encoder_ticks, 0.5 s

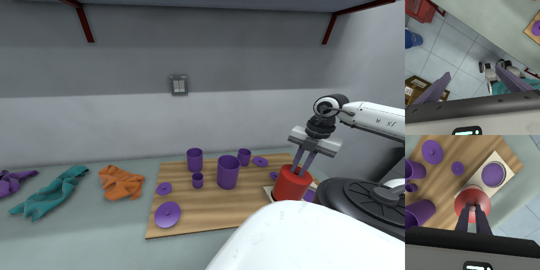R joints 81 137 -80 117 -82 90 -104, 116 -587 195, 0 0 -100, -99 10 0, 16. L joints 139 62 -98 109 125 -115 54, 330 299 411, 0 0 -100, 0 -100 0, 128. Torso joints 387. Base. Head -47 31. Camera 131 -67 580, 58 -63 -51, -74 -68 0
2966,3608,1140,3376,1115,3074,867,16,3631,2753,934,3292,3474,741,2660,128,387,0,0,2048,1509,2400

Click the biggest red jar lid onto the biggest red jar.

2969,3611,1094,3386,1093,3035,869,0,3631,2754,934,3293,3474,741,2659,128,387,0,0,2048,1509,2400
